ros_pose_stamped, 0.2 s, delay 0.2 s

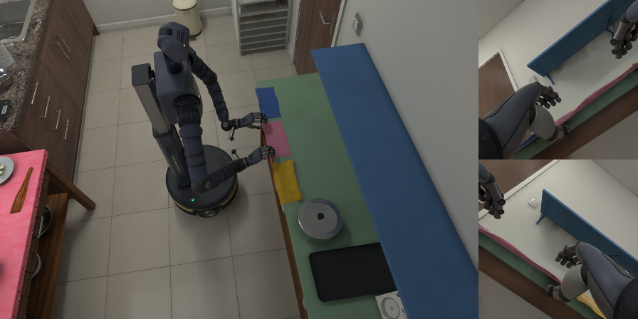R 453 -251 797, 91 8 -41, 40 8 91, 53, tips 15 13 124, 21 81 125, 4 81 125, -13 81 122, -27 83 109. L 461 -48 797, 90 -15 -41, -39 12 -91, 53, tips 15 -13 125, 21 -80 126, 4 -81 126, -13 -81 121, -27 -83 109. Base. Camera 192 -1178 2378, 5 50 -86, 98 -19 -6
right_pose: {position: {x: 0.4528, y: -0.2511, z: 0.7967}, orientation: {x: 0.552, y: 0.632, z: 0.393, w: 0.376}}
right_gripper: {position: 0.0529}
right_thumb: {thumb_x: 0.0151, thumb_y: 0.0130, thumb_z: 0.1242}
right_index: {index_x: 0.0213, index_y: 0.0806, index_z: 0.1251}
right_middle: {middle_x: 0.0036, middle_y: 0.0811, middle_z: 0.1254}
right_ring: {ring_x: -0.0129, ring_y: 0.0815, ring_z: 0.1217}
right_little: {little_x: -0.0274, little_y: 0.0835, little_z: 0.1092}
left_pose: {position: {x: 0.4611, y: -0.0484, z: 0.7967}, orientation: {x: -0.525, y: 0.654, z: -0.406, w: 0.363}}
left_gripper: {position: 0.0527}
left_thumb: {thumb_x: 0.0148, thumb_y: -0.0129, thumb_z: 0.1249}
left_index: {index_x: 0.0210, index_y: -0.0805, index_z: 0.1257}
left_middle: {middle_x: 0.0036, middle_y: -0.0807, middle_z: 0.1258}
left_ring: {ring_x: -0.0126, ring_y: -0.0812, ring_z: 0.1215}
left_little: {little_x: -0.0275, little_y: -0.0832, little_z: 0.1094}
base: {forward: 0.0000, left: 0.0000, turn_left: 0.000}

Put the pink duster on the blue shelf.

right_pose: {position: {x: 0.4567, y: -0.2511, z: 0.7942}, orientation: {x: 0.552, y: 0.633, z: 0.392, w: 0.376}}
right_gripper: {position: 0.0532}
right_thumb: {thumb_x: 0.0150, thumb_y: 0.0136, thumb_z: 0.1243}
right_index: {index_x: 0.0212, index_y: 0.0808, index_z: 0.1251}
right_middle: {middle_x: 0.0037, middle_y: 0.0812, middle_z: 0.1255}
right_ring: {ring_x: -0.0128, ring_y: 0.0816, ring_z: 0.1218}
right_little: {little_x: -0.0273, little_y: 0.0836, little_z: 0.1091}
left_pose: {position: {x: 0.4653, y: -0.0484, z: 0.7942}, orientation: {x: -0.525, y: 0.655, z: -0.405, w: 0.362}}
left_gripper: {position: 0.0528}
left_thumb: {thumb_x: 0.0148, thumb_y: -0.0127, thumb_z: 0.1249}
left_index: {index_x: 0.0209, index_y: -0.0800, index_z: 0.1257}
left_middle: {middle_x: 0.0037, middle_y: -0.0808, middle_z: 0.1258}
left_ring: {ring_x: -0.0125, ring_y: -0.0808, ring_z: 0.1215}
left_little: {little_x: -0.0274, little_y: -0.0832, little_z: 0.1094}
base: {forward: 0.0001, left: 0.0000, turn_left: 0.000}
